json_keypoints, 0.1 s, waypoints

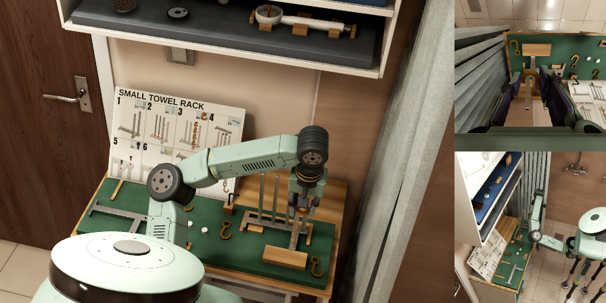R 619 -254 268, 14 0 -99, 2 100 1, 33. Base. Camera -354 -265 1375, 71 15 -69, 22 -97 1
{"arm": {"points": [602.9, -254.3, 387.0, 618.9, -280.1, 268.0, 619.8, -227.3, 268.4]}, "base": [0.0, 0.0, 0.000]}

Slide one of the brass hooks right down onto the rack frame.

{"arm": {"points": [603.0, -253.7, 375.1, 619.1, -263.7, 256.2, 619.6, -243.7, 256.2]}}
